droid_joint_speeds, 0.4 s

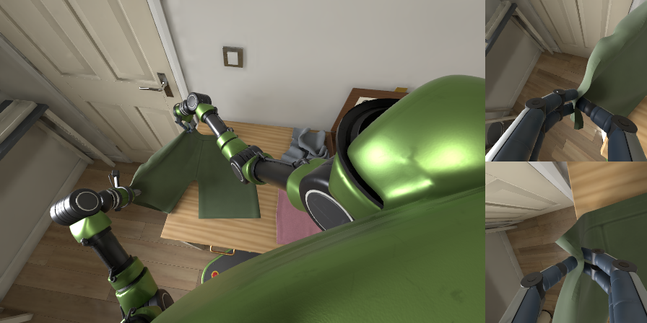R joints -3 35 62 39 -55 130, 768 -113 936, 20 16 -97, -71 -65 -26, 0, tips 0 8 140, 12 25 146, -12 24 146. L joints 3 0 126 30 -106 65, 534 207 1011, 61 14 -78, -29 -88 -38, 0, tips 0 20 143, 12 8 142, -12 8 142. Torso joints 677. Base. Head -32 60. Camera 91 -35 1666, 42 -27 -87, -53 -85 0

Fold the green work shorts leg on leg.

[0.01, -0.02, 0.05, 0.01, -0.02, 0.00, 1.00, 0.000, 0.000, 0.000, 0.000, 0.000, 0.000, 0.000, 0.000, 0.000, -0.02, -0.01, 0.03, -0.01, 0.00, 0.02, 1.00, 0.000, 0.000, 0.000, 0.000, 0.000, 0.000, 0.000, 0.000, 0.000, 0.000, -0.017, -0.026, -0.001, 0.00, 0.00]
